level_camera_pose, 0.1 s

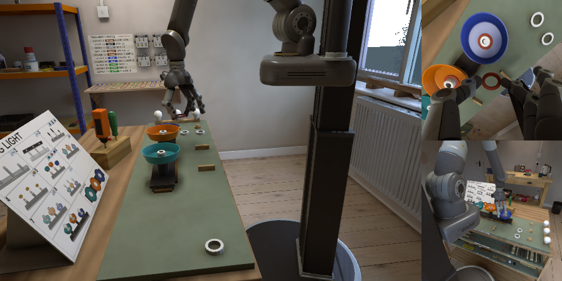R -132 291 1095, 0 100 0, 70 0 71, 38, tips 0 -33 175, 30 95 176, 0 29 177, -30 94 176. Base. Camera 476, -1 35 94, 100 3 0
R467573524500600500570500571038t500500500i500500500m500500500r500500500 B500500500

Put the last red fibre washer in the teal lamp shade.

R465570509500600500572500570024t500510498m500486496
